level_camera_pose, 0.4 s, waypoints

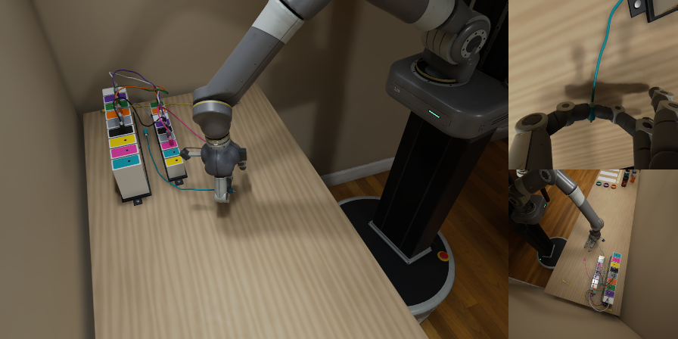R -78 771 701, 7 100 -1, 10 0 99, 5, tips 0 -17 157, 30 103 173, 0 11 159, -30 102 173. Base. Camera 813, 0 70 71, 100 0 0
R481693425507600499510500599005t500500500i500500500m500500500r500500500 B500500500

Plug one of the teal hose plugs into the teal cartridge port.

R482681424504600498511502599000t500520488i500492504m500469476r500493503
